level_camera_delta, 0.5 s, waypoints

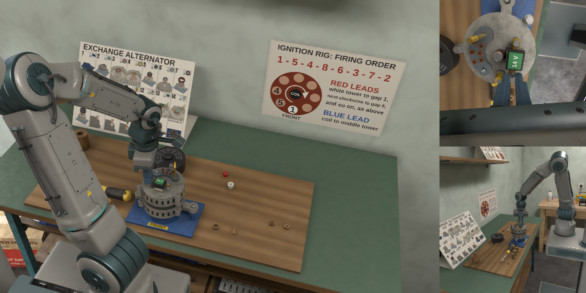R -153 905 874, 0 100 0, -6 0 -100, 8. Base. Camera 1087, 3 67 74, 100 -4 0

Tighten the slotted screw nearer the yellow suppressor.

R501500504500557500510 B500500500
